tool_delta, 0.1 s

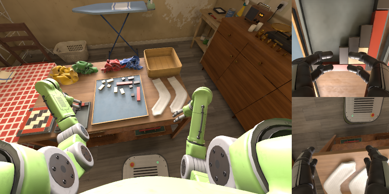R 260 670 277, 0 100 0, -100 0 -8, 126, tips 18 -74 147, 18 74 147, -18 74 147, -18 -74 147. L -507 697 354, 0 100 0, -99 0 -11, 34, tips 18 25 130, 18 -25 131, -18 -25 131, -18 25 131. Base. Camera 741, 0 84 55, 100 0 0

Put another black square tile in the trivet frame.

R500500500500500500500 L492467497500499516501t500500500i500500500m500500500r500500500 B500500500
